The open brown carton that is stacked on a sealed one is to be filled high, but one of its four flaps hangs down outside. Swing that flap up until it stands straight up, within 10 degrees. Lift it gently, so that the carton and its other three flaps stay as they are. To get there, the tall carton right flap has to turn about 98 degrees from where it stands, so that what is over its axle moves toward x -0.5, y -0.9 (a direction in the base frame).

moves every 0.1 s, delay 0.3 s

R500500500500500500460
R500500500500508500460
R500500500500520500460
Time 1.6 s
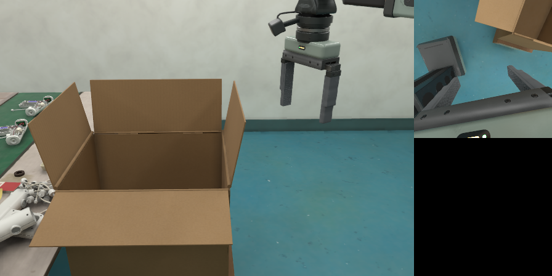C524 R556568443500600500451500587110e568501421

R500500500500532500460
R500500500500542500479
R500500500500549500500
R500500500500552500500
R499500500500550500500
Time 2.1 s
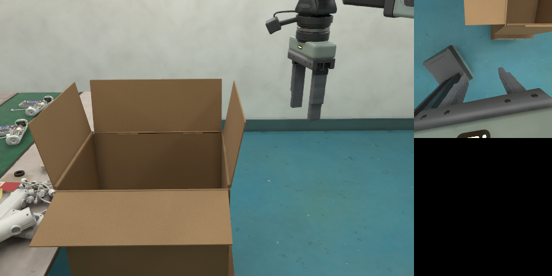C524 R556568443500600500494500600070e568501421

R499500500500545500500
R498500499500537501500
R495500498500526503500
R488499495499519506500
R481498493499516510500
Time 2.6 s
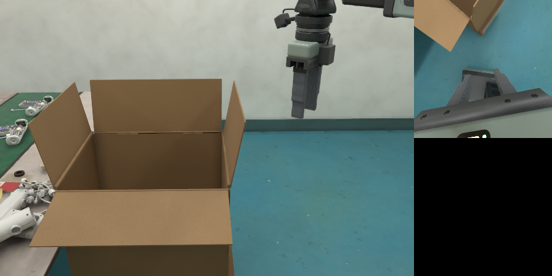C524 R556568443500600500568500573050e568501421

R474497491499514513500
R470495489498512515500
R469492489498510516500
R469490489498510517500
R469487489497510517500
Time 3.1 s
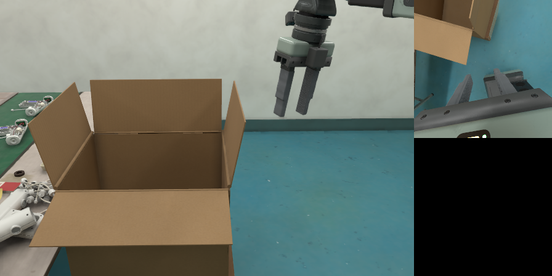C524 R546567440484599500587514546050e569501418

R470485489496510517500
R472483489496509516500
R472481488495509516500
R475481489495508515500
R479481491496507514500
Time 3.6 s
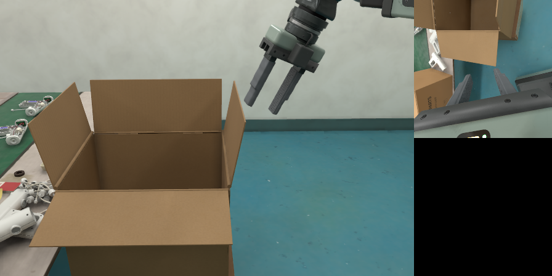C524 R528560433452588501585546526050e572501411

R484484493496505511500
R490489496497503507500
R495494498498502504500
hold
hold
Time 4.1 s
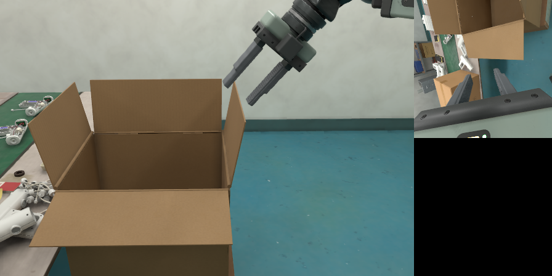C524 R518552429435576501575565512050e574501406

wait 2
R499502500
R499506500e499506500
R500509500e500509500
R500513500e500513500
R500516500e500516500
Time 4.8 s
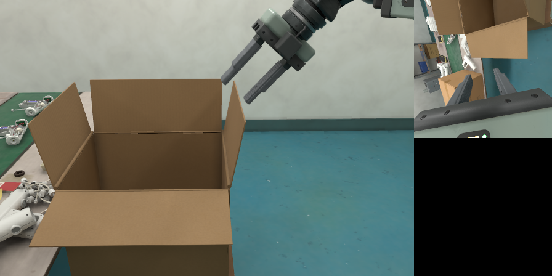C524 R517551429433575501574566511050e574501406

R500520500e500519500
R500523500e499521500
R500526500e498522500
R500529500e496522500
R500527500e497522500
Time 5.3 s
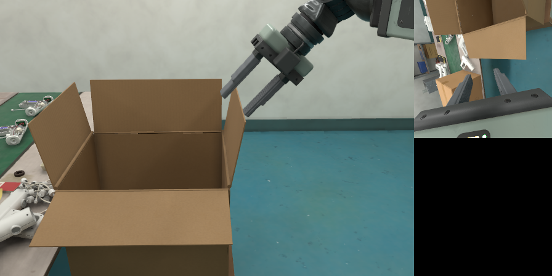C524 R517559429433575501574566511050e574509406

R500526500e499522500
R500524500e500521500
R500526500e499522500
R500525500e499522500
R500525500e499522500
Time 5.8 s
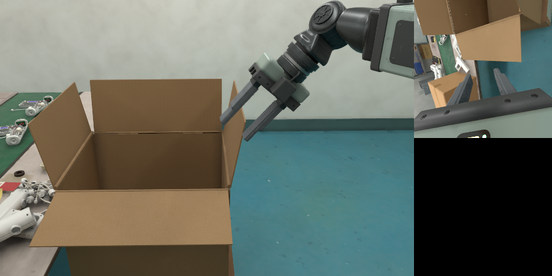C524 R517574429435576501576565511050e574524406

R500525500e500522500
R500525500e499522500
R500525500e499522500
R500526500e499522500
R500524500e500522500
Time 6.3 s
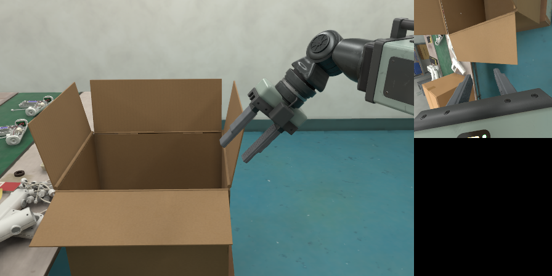C524 R517586429435576501576565511050e573537406

R500524500e500522500
R500525500e499522500
R500525500e499522500
R500525500e499521500
R500525500e499522500
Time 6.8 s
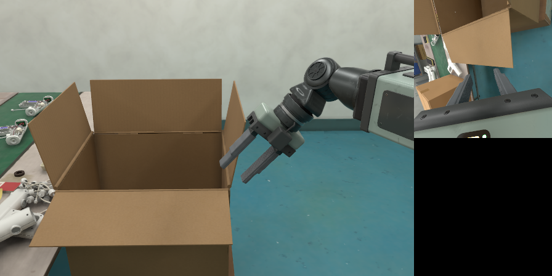C524 R517597429435576501575565511050e574547406

R500526500e499522500
R500526500e499522500
R500526500e499522500
R500525499e500522500
R500525499e499522500
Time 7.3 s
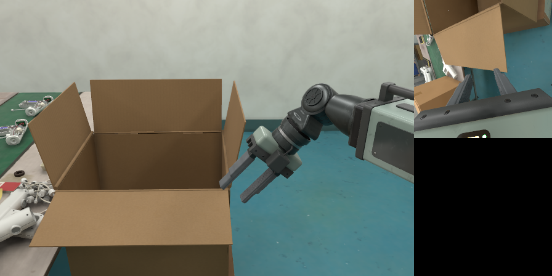C524 R517610429435576501576565511050e573559406

R500525500e500522500
R500525501e499522501
R500525500e499522500
R500525500e499522500
R500524500e500521500
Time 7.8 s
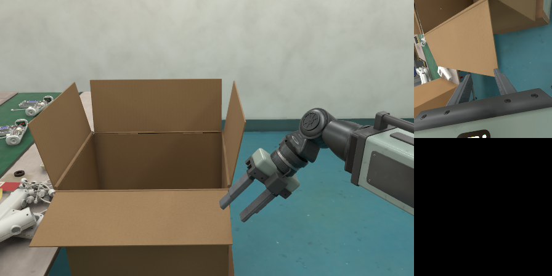C524 R517624429435576501576565511050e574574406

R500522500e502522500
R500517500e503520499
R500513500e502514500
R500508500e500508500
R500503500
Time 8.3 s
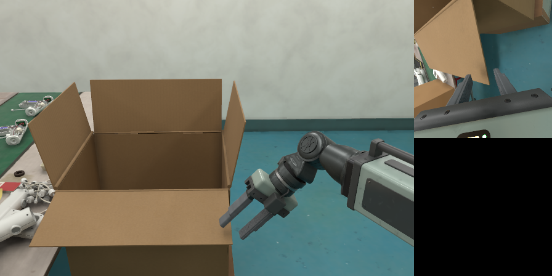C524 R517636429434575501575566511050e574586406

hold
R500500500
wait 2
R497501499
R494502498500500499496
R491503496500500498500
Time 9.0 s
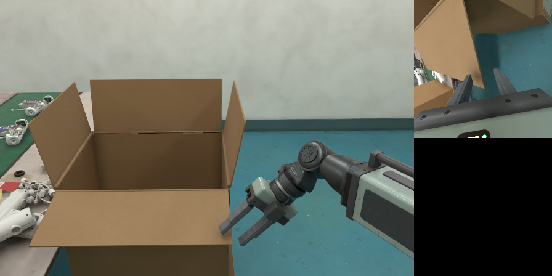C524 R517638429433575501574566511050e574588406

R490502495500500498500
R491502496
R493501497500500499496
hold
R499500499500500499496
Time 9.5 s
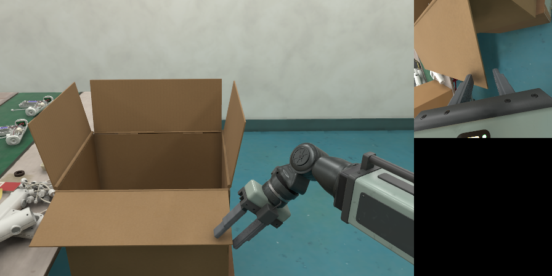C524 R513640427435576501576564511046e570589405

hold
R500500500500500500496
hold
R500500500500500500496
hold
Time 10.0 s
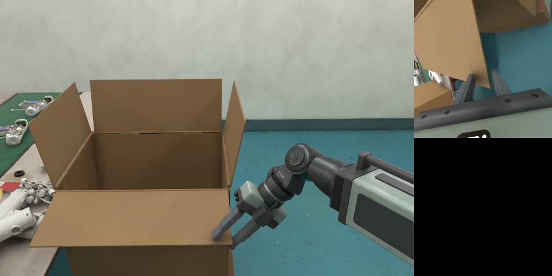C524 R512640426436577501577563511035e568588404

R500500500500500500496
hold
R500500500499501500496
R500499500498501501500
R500498500497502502500
R500495499495504504500
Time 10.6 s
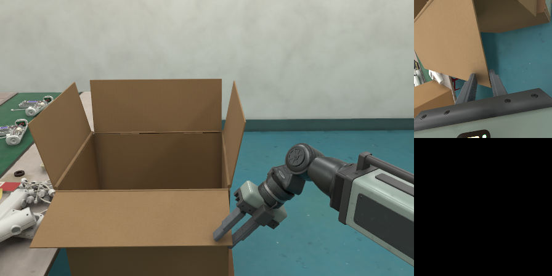C524 R512640426436577501576564511030e569588404

R500492498492506505496
R500488498488507507500
R500485498486508508496
R500484499485508508500
R500484499484507507496
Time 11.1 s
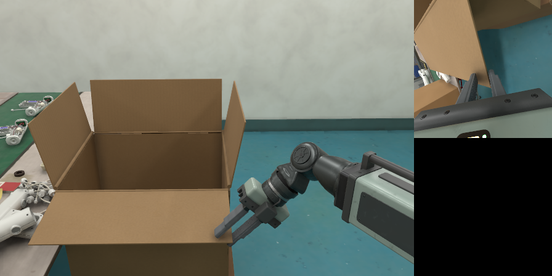C524 R512637426431572498572569502027e571589406

R500483500484507507500
R500484500484506506496
R500483502484506506500
R500482503484507506496
R500482503484508506500
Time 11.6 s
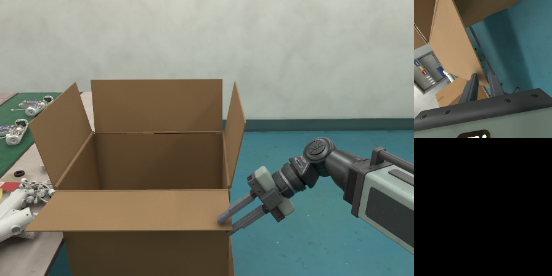C524 R512627426419557489558576471022e579589411

R500483504483508505496
R500483506483507505500
R500482507483507505506
R500482508483508505500
R500483509484508505506
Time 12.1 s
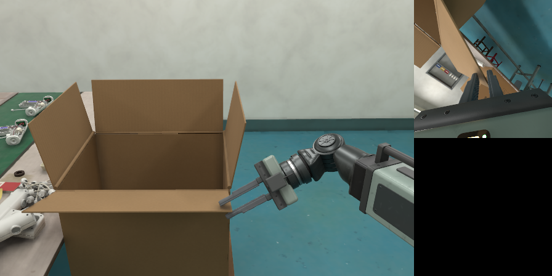C524 R512617428411542484543569443020e583589416

R500483510484508505500
R500483512484508505506
R500484513484509505500
R500484514484510505506
R499485516485510505500
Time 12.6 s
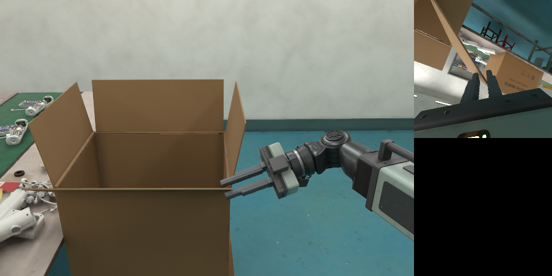C524 R512607433405527486527553419017e586589419

R499486517485511505506
R499488518486512504500
R499489518486512504506
R500490520487512505506
R500491522488513505506
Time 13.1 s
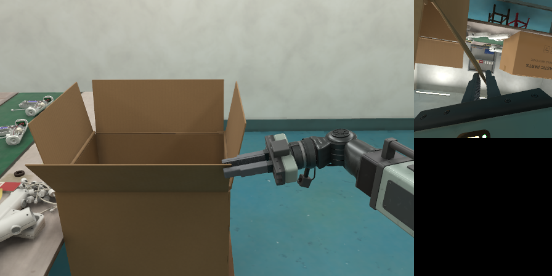C524 R513598442401515497507529405014e588589420

R500491525491515505506
R500492528494518504500
R501494528495520503500
R501496526496519503500
R501497523498517502500
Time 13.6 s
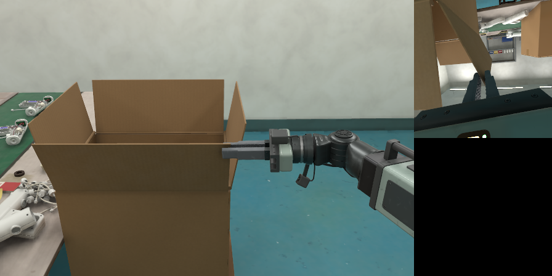C524 R513592453402505518482509402012e587589417

R502498519499515501500
R502499512500511500500
R502499508501507500500
R501499506
hold
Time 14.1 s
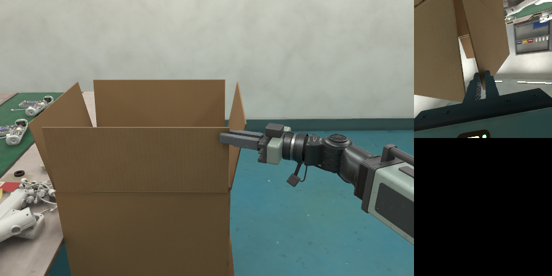C524 R513590465411503545455503411012e583589412

hold
R500499501502502499510
R500499501502502499505
hold
hold
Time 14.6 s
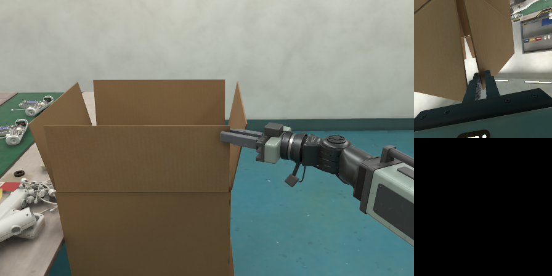C524 R513590467412503548452502412012e583589412

R500499500
R504499496501498500500
R510499492500495500500
R520499486500489500500
R527500479500483500500
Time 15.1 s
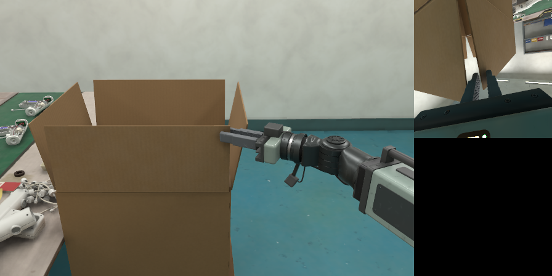C524 R514590467413502548452504413017e584589411

R532500476500482500500
R532500476500483500540
R528500479500486500540
R520500484500490500540
R510500491500494500540
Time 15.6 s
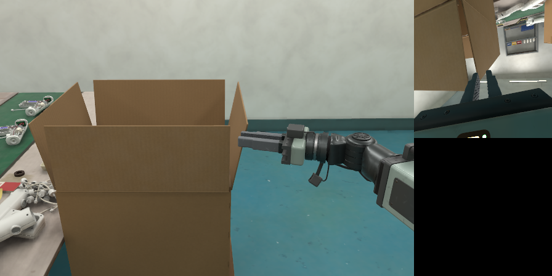C524 R527590457403502526474504404017e600589416

R503500497500498500540
R500500500500499500540
R500500500500500500540
R500500500500500500540
R500500500500500500540
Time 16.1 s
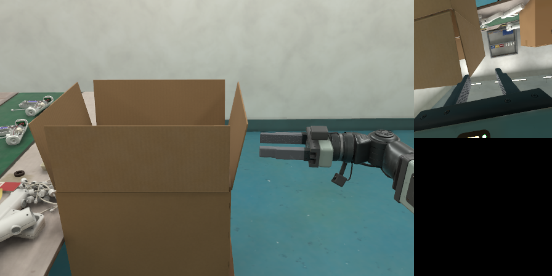C524 R534590451401502514486504401057e606589417

R500500500500500500540
R500500500500500500540
R500499500500500500540
R500499500500500500540
R500500500500500500532
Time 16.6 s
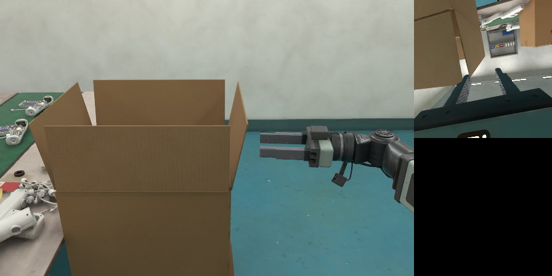C524 R534590451401502514486504401057e606589417

hold
hold
hold
hold
hold
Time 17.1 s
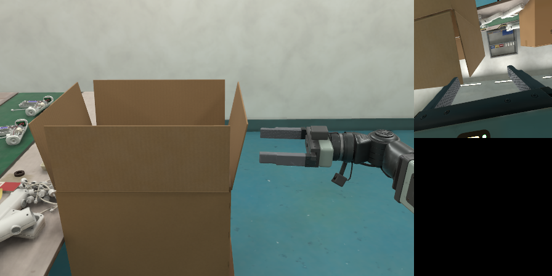C524 R534590451401502514486504401110e606589417

hold
hold
hold
hold
hold
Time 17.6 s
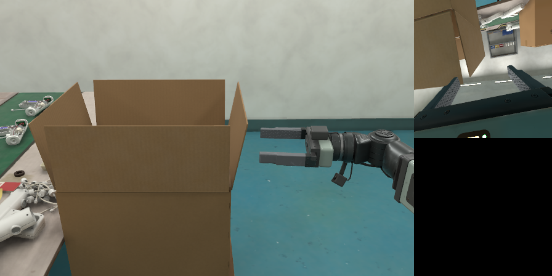C524 R534590451401502514486504401110e606589417

hold
hold
hold
hold
hold
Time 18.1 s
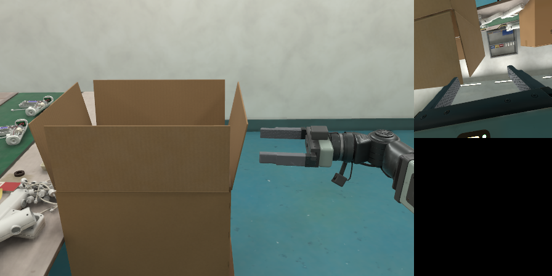C524 R534590451401502514486504401110e606589417

done
